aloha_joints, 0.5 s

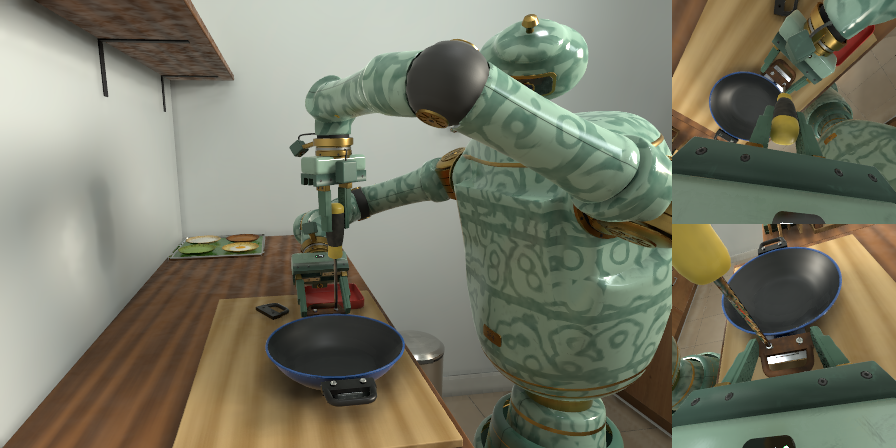R joints 74 54 -75 115 -89 49 -55, 468 -73 70, 5 82 -57, 100 -7 -1, 71. L joints 131 2 -97 85 -93 104 -17, 449 -63 234, -2 -2 -100, -91 -42 3, 29. Torso joints 223. Base. Camera 621 699 384, -22 -96 -19, -97 22 -1
[2.287, 0.031, -1.689, 1.483, -1.631, 1.819, -0.300, 0.26, 1.283, 0.938, -1.302, 2.013, -1.549, 0.859, -0.956, 0.65, 0.223, 0.000, 0.000, 0.000]

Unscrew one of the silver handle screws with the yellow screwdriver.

[2.277, 0.017, -1.675, 1.481, -1.654, 1.837, 0.864, 0.00, 1.284, 0.939, -1.302, 2.013, -1.548, 0.861, -0.957, 0.56, 0.223, 0.000, 0.000, 0.001]
